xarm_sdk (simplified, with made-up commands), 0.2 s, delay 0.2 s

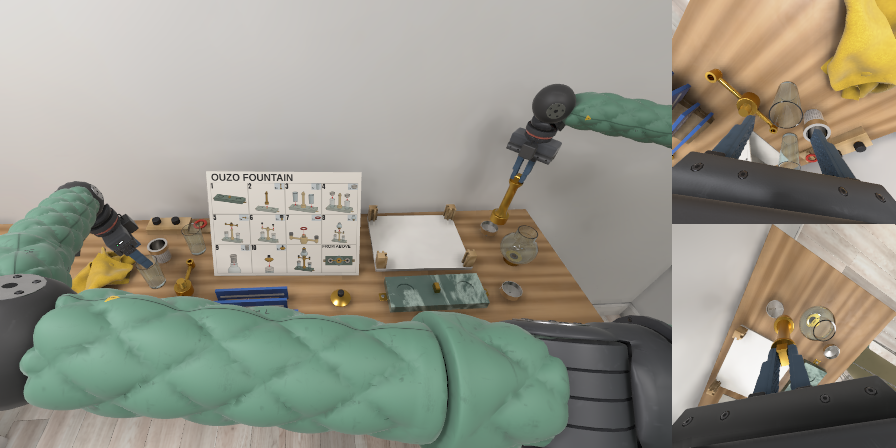R 726 20 259, -1 0 -100, -64 -77 0, 14. L 463 1015 131, 18 -18 -97, 71 71 0, 78. Base. Camera -90 486 816, 72 3 -69, 7 -100 2
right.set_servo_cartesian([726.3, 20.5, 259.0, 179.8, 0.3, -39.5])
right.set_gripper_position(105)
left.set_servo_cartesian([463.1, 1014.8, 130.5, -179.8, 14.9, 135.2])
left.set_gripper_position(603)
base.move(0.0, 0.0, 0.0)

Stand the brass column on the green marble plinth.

right.set_servo_cartesian([655.2, 93.7, 279.3, 179.8, 0.0, -22.1])
right.set_gripper_position(0)
left.set_servo_cartesian([463.0, 1014.6, 131.0, -179.8, 14.9, 135.2])
